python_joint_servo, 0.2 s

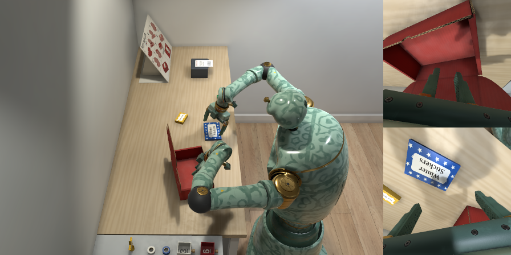R joints 105 54 -91 120 108 -91 32, 509 -194 106, 24 14 -96, -87 47 -14, 110. L joints 118 38 -105 133 91 -98 128, 489 124 124, 53 -1 -85, 3 100 1, 30. Torso joints 209. Base. Camera 149 1048 1389, 26 -66 -71, -94 -35 -2
right.servo_j([1.838, 0.937, -1.591, 2.093, 1.883, -1.588, 0.555])
right.gripper.move(0.110)
left.servo_j([2.051, 0.656, -1.829, 2.322, 1.582, -1.704, 2.233])
left.gripper.move(0.030)
torso.move(0.209)
base.move(0.000, 0.000, 0.000)

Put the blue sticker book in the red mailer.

right.servo_j([1.822, 0.942, -1.571, 1.990, 2.011, -1.670, 0.157])
